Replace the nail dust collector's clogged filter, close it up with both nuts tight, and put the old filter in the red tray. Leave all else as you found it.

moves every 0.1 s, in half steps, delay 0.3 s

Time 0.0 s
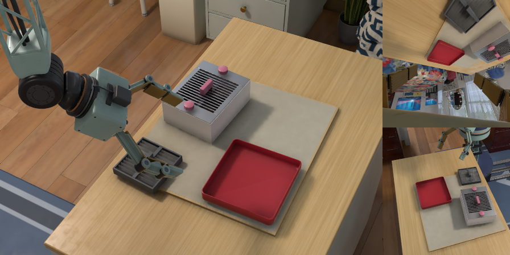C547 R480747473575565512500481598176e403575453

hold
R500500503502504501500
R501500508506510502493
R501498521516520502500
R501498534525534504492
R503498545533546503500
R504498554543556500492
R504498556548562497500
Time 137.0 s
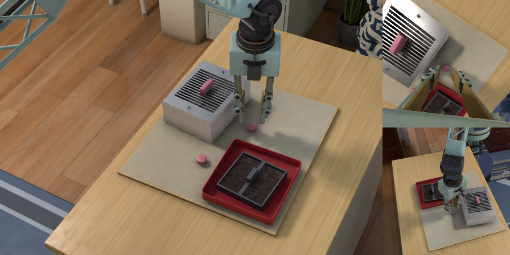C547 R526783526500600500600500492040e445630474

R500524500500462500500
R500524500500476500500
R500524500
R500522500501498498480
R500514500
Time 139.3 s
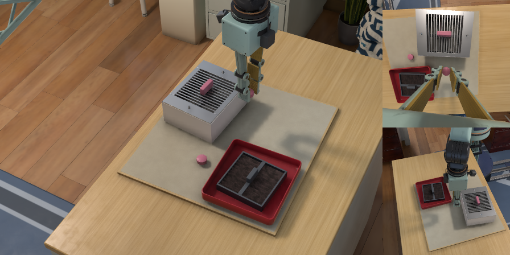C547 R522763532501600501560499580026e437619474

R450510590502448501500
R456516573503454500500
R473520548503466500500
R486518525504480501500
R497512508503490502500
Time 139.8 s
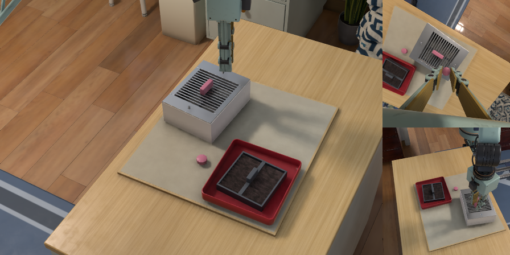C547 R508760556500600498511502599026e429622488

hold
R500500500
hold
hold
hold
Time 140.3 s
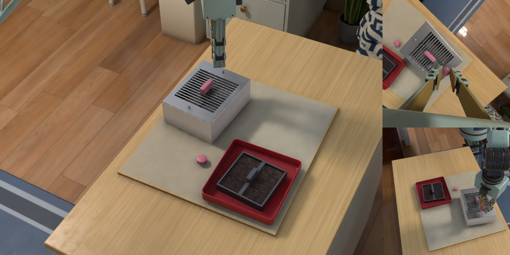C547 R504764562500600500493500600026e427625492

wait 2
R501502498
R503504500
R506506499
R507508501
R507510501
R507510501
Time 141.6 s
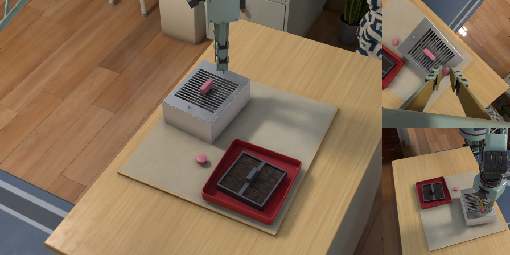C547 R507767562500600500493500600026e429627492

R502510501
R500510500500498500500
R500508500500492500500
R500504500500484500500
R500504500500478500500
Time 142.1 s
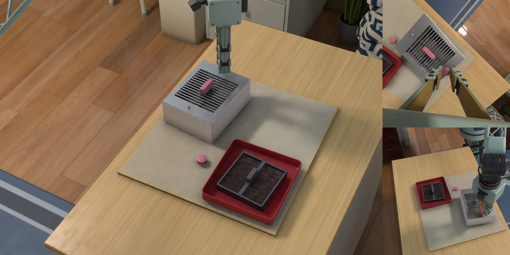C547 R508770563500600500493500600026e430629493

R498504499500472500500
R500506500500466500500
R500506500500466500500
R500506500500472500500
R500504500500478500500
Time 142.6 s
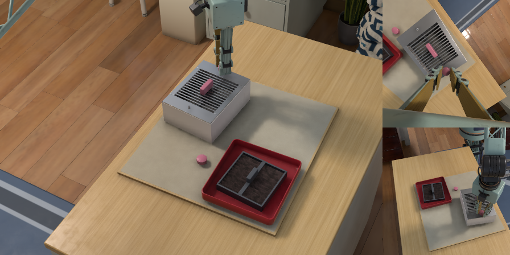C547 R508771562500600500474500597026e430630493

R500502500500484500500
R500502500500488500500
hold
hold
R500502500500532500500
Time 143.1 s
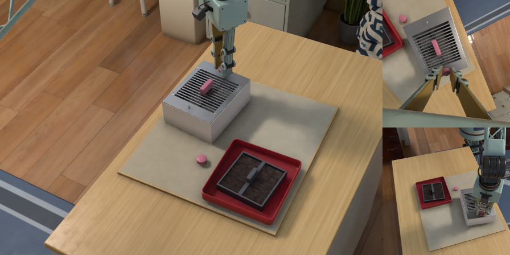C547 R508772563500600500455500589026e431631493

R500502500500566500500
R500502500500582500500
R500502500500584500500
R500502500500584500500
R500502500500584500500
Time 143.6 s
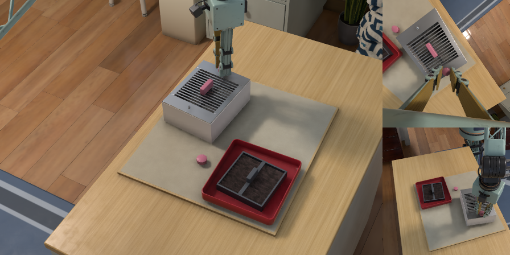C547 R508772563500600500483500598026e431631493

R500502500500584500500
R500502500500584500500
R500502500500582500500
R500502500500582500500
R500502500500584500500
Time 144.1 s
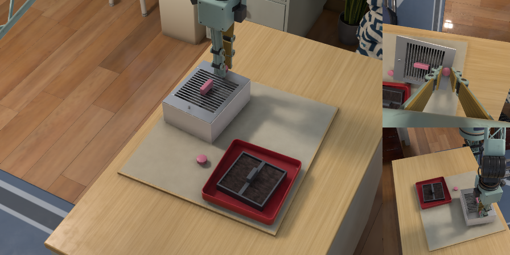C547 R508772563500600500556500583026e431630493

R500502500500584500500
R500502500500584500500
R500502500500584500500
R500502500500584500500
R500502500500584500500
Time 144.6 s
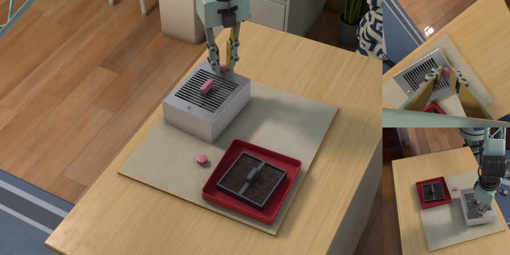C547 R508772563500600500598500521026e431630493

R500502500500584500500
R500502500500582500500
R500502500500582500500
R500502500500584500500
R500502500500584500500
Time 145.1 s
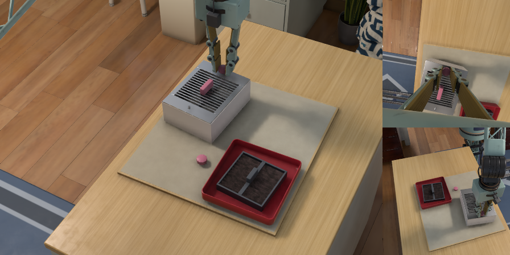C547 R508772563500600500585500448026e431630493

R500502500500584500500
R500502500500584500500
R500502500500584500500
R500502500500582500500
R500502500500582500500
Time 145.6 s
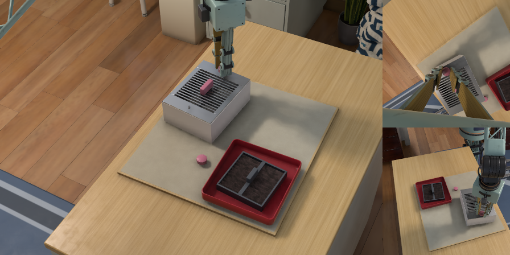C547 R508772563500600500525500403026e431630493

R500502500500584500500
R500502500500584500500
R500502500500584500500
R500502500500584500500
R500502500500584500500
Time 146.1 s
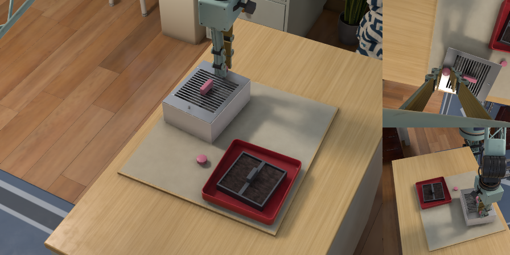C547 R508772563501600500451500413026e430630493

R500502500500584500500
R500502500500584500500
R500502500500584500500
R500502500502582501500
R500502500500582500500
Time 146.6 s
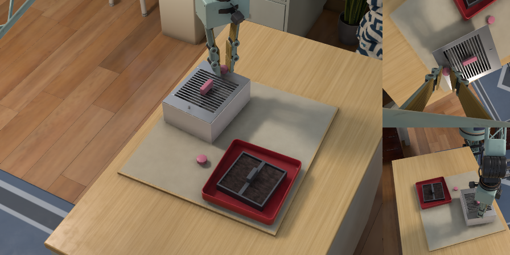C547 R508772563501600500404500471026e430630494

R500500500500584500500
R500500500500574500510
R500500500500542500509
R500500500500514500500
hold
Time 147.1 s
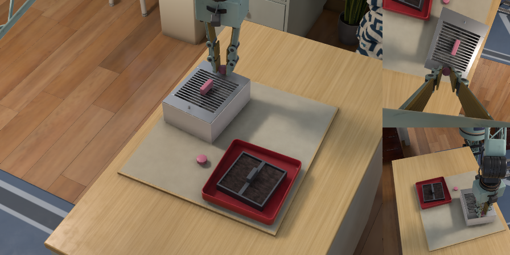C547 R508772563500600500410500545026e430631494

hold
hold
hold
hold
R500500500500490500500
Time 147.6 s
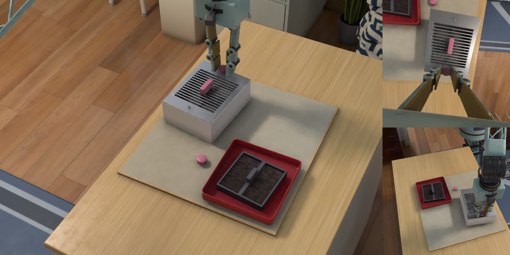C547 R508772563500600500416500555035e430631494

R500500500500460500500
R500500500500430500500
R500500500500416500500
R500500500500414500500
R500500500500414500500
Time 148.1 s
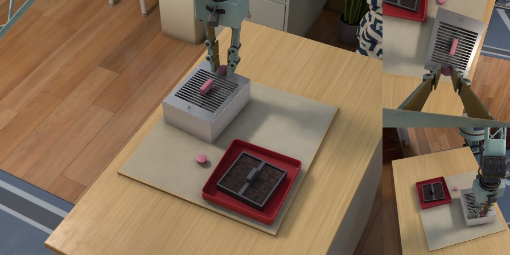C547 R508772563500600500408500538035e430631493

R500500500500414500500
R500500500500416500500
R502500501500416500500
R502500501500416500500
R500500500500416500500
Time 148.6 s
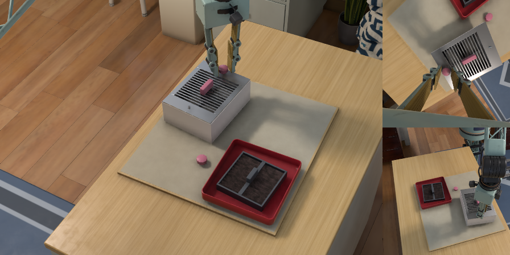C547 R508772562500600500408500462035e430630493

R498500499500416500500
R500500500500414500500
R500500500500414500500
R500500500498416499500
R500500500498416499500
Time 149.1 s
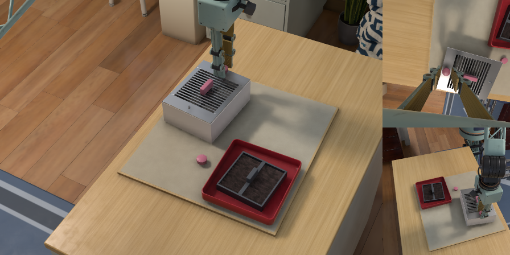C547 R508772562500600500460501408035e430630493

R499500502500416500500
R500500500499414502500
R500500500500414500500
R500500500500416500500
R500500500500416500500
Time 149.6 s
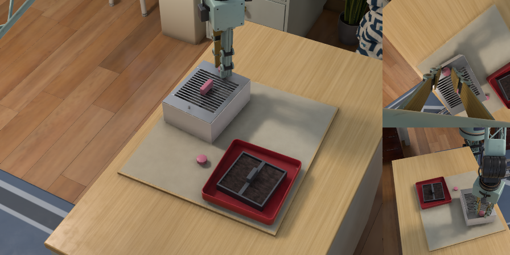C547 R507772563500600500536500407035e430630493

R500500500500416500500
R500502500500416500500
R500500500500416500500
R500500500500414500500
R500500500500414500500
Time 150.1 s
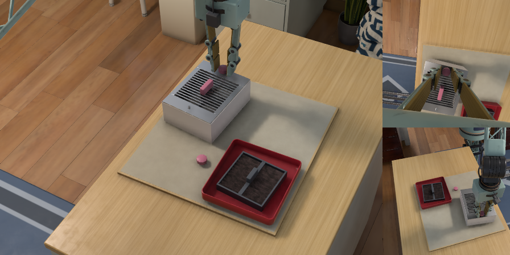C547 R507772563500600500591500459035e431630493

R500500500498416499500
R500500500498416499500
R500500500500416500500
R501500498500416500500
R500500500500414500500
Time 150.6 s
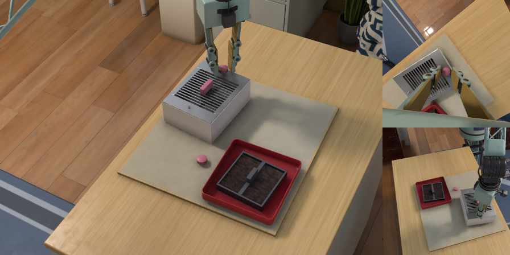C547 R508772563500600500594500534035e431631493

R499500502500414500500
R500500500500416500500
R501500498500440500500
R500500500500474500500
hold
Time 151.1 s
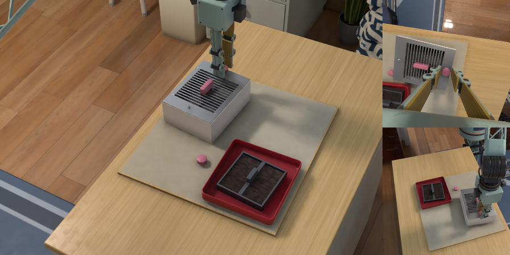C547 R508772563500600500542500591035e430631494

R500500500500500500485
hold
hold
hold
hold
hold
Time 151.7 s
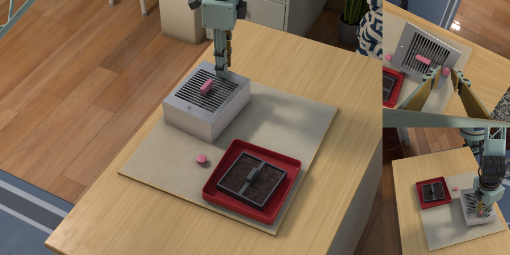C547 R508772563500600500524500597035e431631493

hold
hold
R500500500500536500500
R500500500500570500500
R500500500500584500500
R499500502500584500500
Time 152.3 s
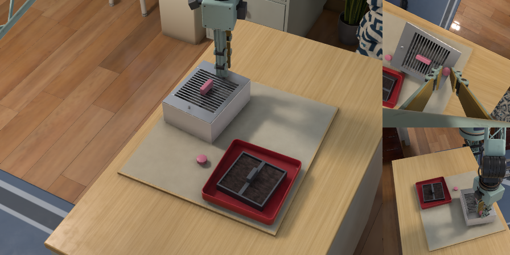C547 R508772562500600500526500597026e431630493

R499500502500584500500
R499500502500586500500
R500500500500586500500
R502500501500586500500
R502500501502584501500
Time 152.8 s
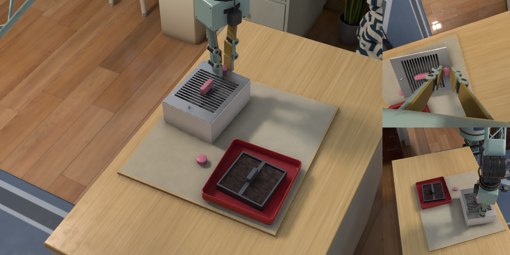C547 R508772562501600500586500552026e430630493

R502500501502584501500
R502500501500584500500
R500500503500584500500
R500500503500586500500
R500500500501586498500
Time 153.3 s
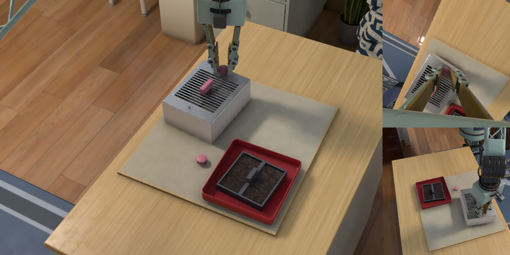C547 R508772562500600500597500477026e431631493

R500500500501584498500
R500500500501584498500
R502500501500584500500
R502500501500584500500
R502500501500586500500
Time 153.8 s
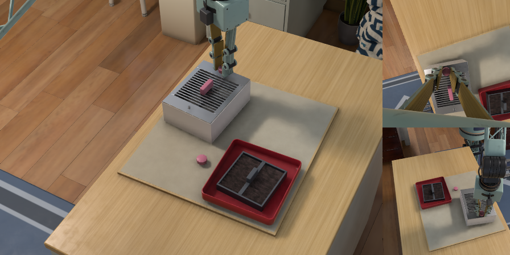C547 R507772562500600500553500415026e431631494

R500500500501586498500
R500500500501584498500
R500500500500584500500
R502500501500586500500
R500500500500586500500
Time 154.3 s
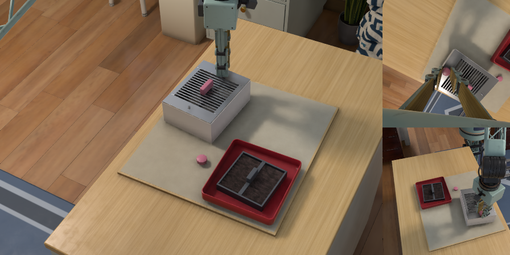C547 R507772563500600500478500402026e431631493

R500500500500584500500
R500500500500584500500
R500500500500584500500
R500500500500584500500
R500500500501586498500
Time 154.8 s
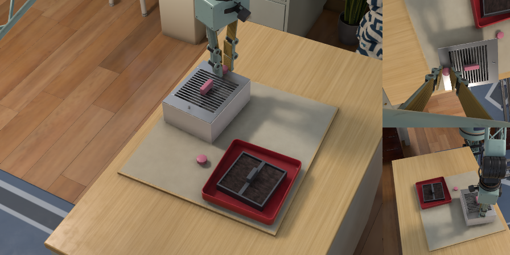C547 R508772563500600500416500446026e431631494

R500500500500586500500
R500500500500584500500
R500500500501584498500
R500500500501566498510
R500500500500534500509
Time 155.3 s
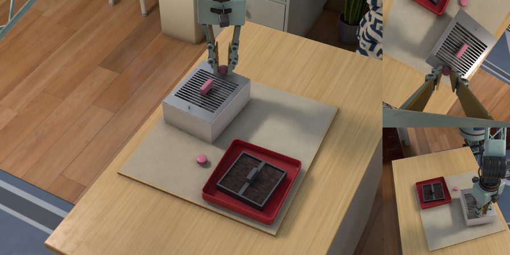C547 R508772563500600499402500520026e431631494

hold
hold
hold
hold
R500500500500482500500
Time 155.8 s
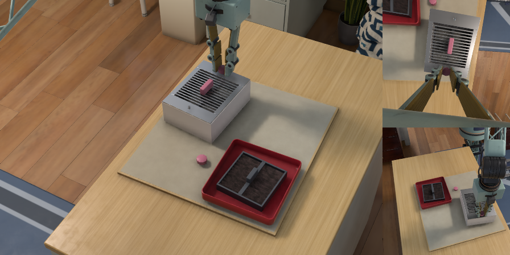C547 R508772563500600500417500555027e431631494

R500500500500448500500
R500500500500424500500
R500500500500416500500
R500500500500414500500
R500500500500414500500
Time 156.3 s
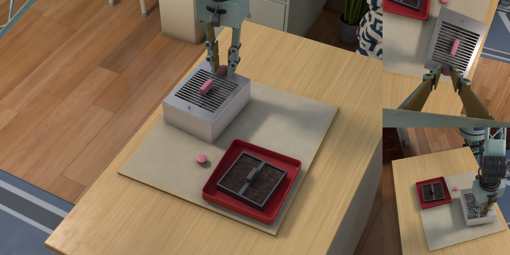C547 R508772563500600500406500534035e431631494

R500500500500416500500
R500500500500416500500
R500500500500414500500
R500500500500414500500
R500500500500416500500
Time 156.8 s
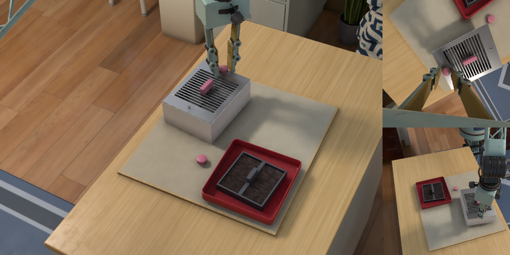C547 R508772563500600500409500458035e430631494

R500500500500416500500
R500500500500416500500
R500500500500414500500
R500500500500416500500
R500500500500416500500
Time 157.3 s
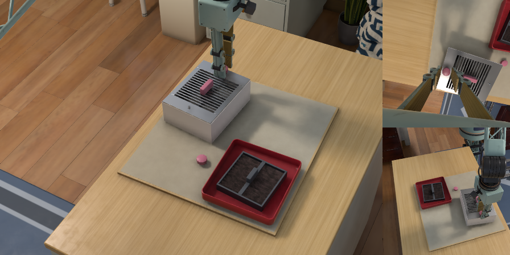C547 R508772563500600500465500406035e430630493

R500500500498416499500
R500500500498414499500
R500500500500414500500
R500500500499416502500
R500500500499416502500
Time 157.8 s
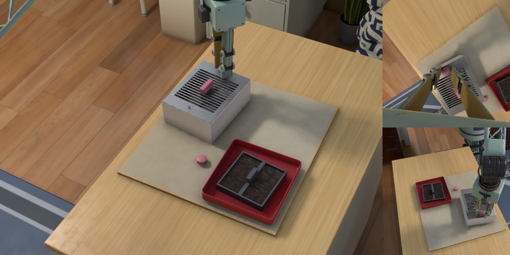C547 R508772563501600500541500409035e430630493

R500500500500416500500
R501500498500416500500
R500500500500414500500
R499500502500414500500
R500500500500416500500
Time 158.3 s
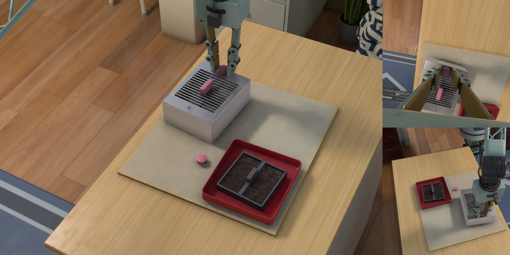C547 R508772562500600500593500463035e431631494

R500498500500416500500
R500502500500414500500
R500500500500414500500
R500500500500416500500
R500500500500416500500
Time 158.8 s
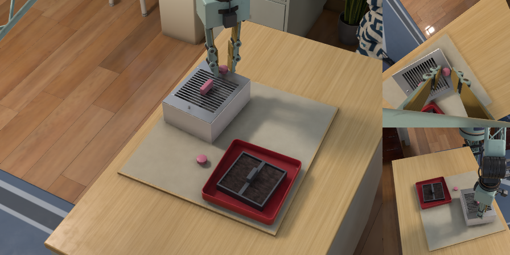C547 R508772563500600500592500539035e431631494

R500498500500416500500
R500500500500420500500
R500502500500450500500
hold
hold
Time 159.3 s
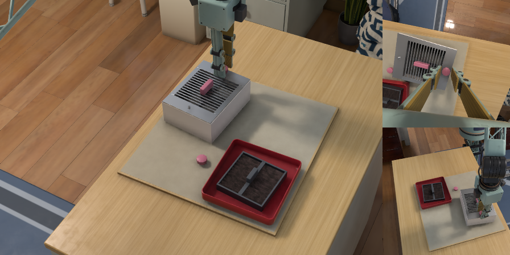C547 R508772563500600500539500592035e431631494

R500498500500500500485
R500498500500500500500
R500500500
hold
hold
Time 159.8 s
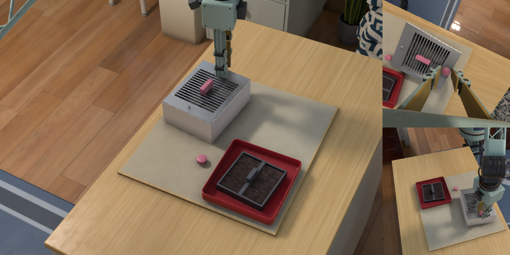C547 R508772563500600500524500597033e431631494

hold
R500502500500534500500
R500502500500570500500
R500502500500586500500
R500502500500584500500
R500502500500584500500
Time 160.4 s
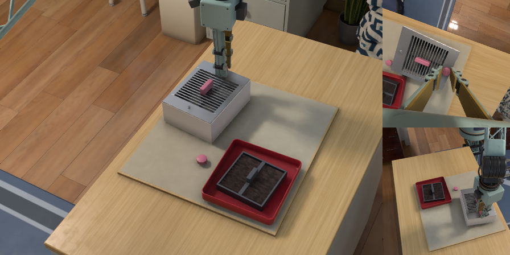C547 R508772563500600500540500592026e431631493

R500502500500584500500
R500502500500584500500
R500502500500586500500
R500502500500586500500
R500502500500584500500
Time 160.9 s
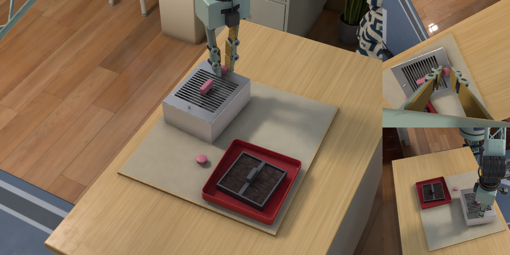C547 R508772563500600500593500538026e431631493

R500502500500584500500
R500502500500584500500
R500502500500586500500
R500502500500586500500
R500502500500586500500
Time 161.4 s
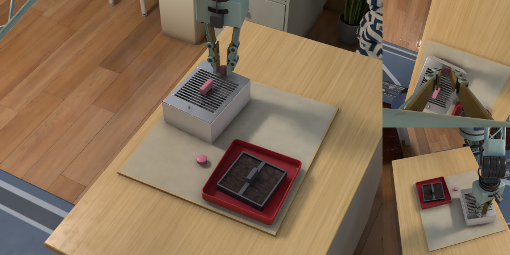C547 R508772563500600500593500462026e431631493

R500502500500584500500
R500502500500584500500
R500502500500584500500
R500502500500584500500
R500502500500584500500
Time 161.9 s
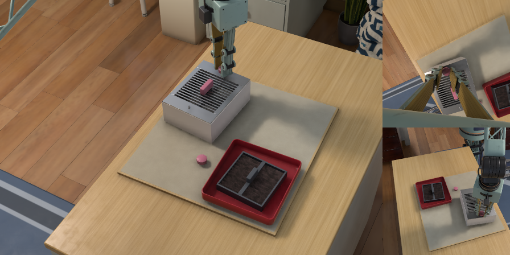C547 R508772563500600500539500408026e431631493

R500502500500586500500
R500502500500586500500
R500502500500584500500
R500502500500584500500
R500502500500586500500
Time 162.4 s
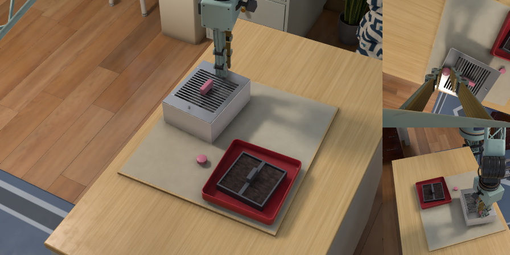C547 R508772563500600500463500407026e431631493

R500502500500584500500
R500502500500584500500
R500502500500584500500
R500502500500586500500
R500502500500586500500
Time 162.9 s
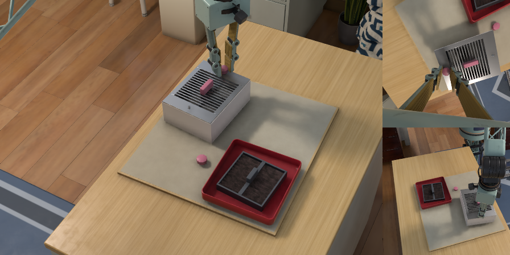C547 R508772563500600500409500459026e431631493

R500502500500584500500
R500502500500584500500
R500502500500566500510
R500502500500534500509
hold
